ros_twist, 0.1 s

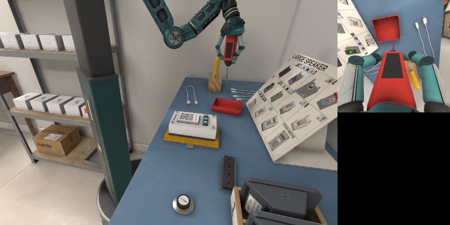R 411 -260 1088, 3 -2 -100, 16 99 -2, 38, tips 0 -31 151, 24 14 151, -19 11 151. Base. Camera -290 -746 1239, 52 71 -48, 81 -59 0

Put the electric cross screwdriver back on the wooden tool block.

twist: {linear: {x: 0.195, y: 0.147, z: 0.022}, angular: {x: -0.02, y: -0.05, z: 0.26}}
gripper: {position: 0.023}
thumb: {thumb_x: 0.000, thumb_y: 0.000, thumb_z: 0.000}
index: {index_x: 0.000, index_y: 0.000, index_z: 0.000}
middle: {middle_x: 0.000, middle_y: 0.000, middle_z: 0.000}
cmd_vel: {linear: {x: 0.000, y: 0.000}, angular: {z: 0.00}}
